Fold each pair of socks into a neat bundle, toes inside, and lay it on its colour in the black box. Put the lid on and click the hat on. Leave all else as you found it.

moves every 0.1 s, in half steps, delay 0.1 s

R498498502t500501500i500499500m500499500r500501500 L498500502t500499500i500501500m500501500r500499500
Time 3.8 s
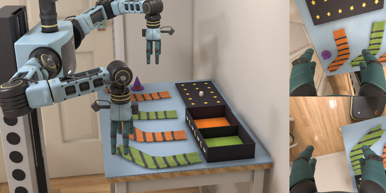C523 R477677585500600500510500599112t519434631i519566631m481566631r481434631e403632569 L506668759500600500490500401112t519566631i519434631m481434631r481566631e453625813

R504502509t500512500i500488500m500488500r500512500 L493504493500502500500t500488500i500512500m500512500r500488500
R512504523500498500500 L486510477500508500500
R530512548500496500500t500511500i500489500m500489500r500511500 L473524450500516500500t500489500i500511500m500511500r500489500
R546518578500494500500t500510499i500490499m500490499r500510499 L460538421500524500500t500489499i500511499m500511499r500489499
R563524599500494500500t500511500i500490500m500490500r500510500 L450548399500530500500t500489500i500511500m500511500r500489500
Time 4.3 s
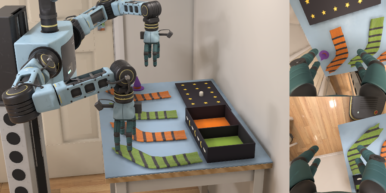C523 R480678590499600500509500600091t519447631i519554632m481554632r481446632e407637569 L503670754500600500484500401091t519553631i519446631m481446631r481554631e454625812

R571526611500492498500t500511500i500489500m500489500r500511500e614572532 L444554386498536500500t500489500i500511500m500511500r500489500
R572524615500492498500t500512500i500489500m500489500r500511500e613542540 L441556383498536500500t500488500i500512500m500512500r500488500
R571522617500492498500t500512500i500489500m500489500r500511500e608514543 L437556382498536500500t500488500i500512500m500512500r500488500
R569520617500492498500t500512500i500489500m500489500r500511500e607502549 L437556380498536502500t500488500i500512500m500512500r500489500e572494422
R569520617500492498500t500512500i500489500m500489500r500511500e601494556 L437556380498538502500t500488500i500512500m500512500r500488500e570496409
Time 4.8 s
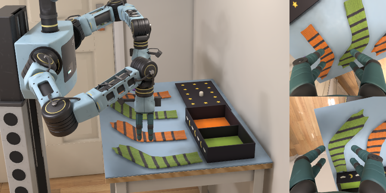C523 R496684615499600500503500600058t519464631i519539631m481539631r481461631e432651576 L491682729500600501459501409057t519535631i519462631m481462631r481538631e466624803

R572518615500492498500t500511500i500488500m500488500r500512500e598492563 L439556381498538502500t500489500i500512500m500512500r500488500
R572518615500492498500t500505500i500489500m500489500r500511500 L439556381498538500500t500495500i500507500m500507500r500490500
R572516615502492498500t500504500i500494500m500494500r500506500 L439556381496536499500t500496500i500506500m500506500r500494500
R570514615502492498500i500498499m500498499r500502499 L437558380496536499500t500497499i500504499m500504499r500497499
R565516608502492498500t500506499i500493498m500493498r500507498 L440554387498534500500t500493498i500510497m500510497r500491497
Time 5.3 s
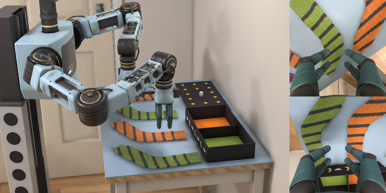C523 R511688638499600499497501600034t519475631i519526632m481526632r481474632e454651591 L479694705500600501437501423034t519524631i519474631m481474631r481525631e481625779

R559518597500494498500t500501500i500498500m500498500r500502500 L446550396498532500500t500499500i500502500m500502500r500499500
R544534571501496496500t500499500 L460536423498524500500t500502501
R525558541 L478520457
R509570516
R501566504 L496500497
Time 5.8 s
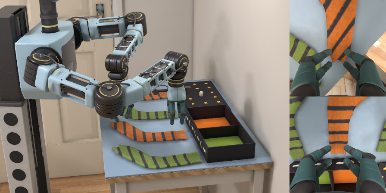C523 R523694657500600499493501600029t519477631i519523631m481523631r481477631e466652609 L469703685500600501422501437029t519523631i519478631m481478631r481523631e486631756

R498544500
R498522500
hold
hold
hold
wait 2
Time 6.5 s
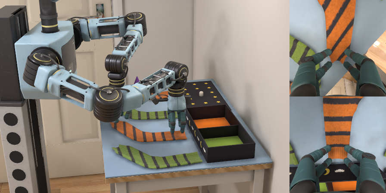C523 R524703657500600500493500600030t519477631i519523631m481523631r481477631e465656609 L469704684500600500422500438030t519523631i519477631m481477631r481523631e486631756

hold
R496498501 L498498502
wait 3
R498500500 L498502502
R500510500500498502500 L500512500498502500500
R502522500 L500522500
R502528500 L502526500500502502500
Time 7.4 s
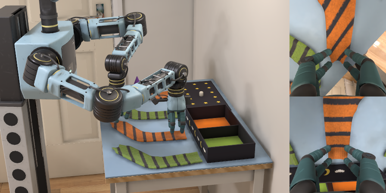C523 R523704657500600500493500600030t519477631i519523631m481523631r481477631e465656609 L469704684500600500422500438030t519523631i519477631m481477631r481523631e486631756

R500526500 L500526502
R498518500 L500516500500500500500
R498512500 L498502500
R498508502 L498496500
R498506502 L498498502
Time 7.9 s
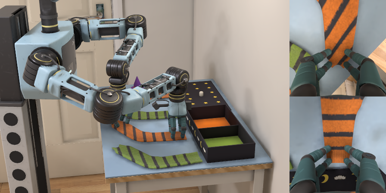C523 R524709657499600500492500600030t519477631i519523631m481523631r481477631e464658610 L469709684500600500421500438030t519523631i519477631m481477631r481523631e486634756

R498506502 L498504502
Rt500505500i500494500m500494500r500506500 Lt500494500i500505500m500505500r500495500
R496506499 L497504504
Rt500505500i500494500 L497504504t500494500i500505500m500505500r500495500
R496504499t500505500i500494500m500494500r500506500 L497506504t500494500i500505500m500505500r500495500
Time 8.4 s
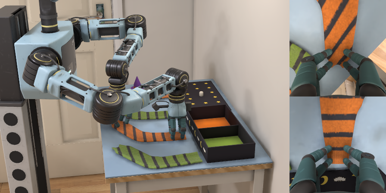C523 R524710657500600500492500600026t519479631i519521631m481521631r481479631e464659610 L469709684500600500421500438026t519521631i519479631m481479631r481521631e486634756

Rt500505500i500494500m500495500r500506500 Lt500494500i500505500m500505500r500495500
Rt500505500i500495500m500495500 L500504500t500494500i500505500m500505500r500495500
Rt500505500i500494500m500495500r500505500 L500504500t500494500i500505500m500505500r500495500
Rt500505500i500495500m500495500r500505500 Lt500494500i500505500m500505500r500495500
Rt500505500i500495500m500495500r500505500 Lt500494500i500505500m500505500r500495500
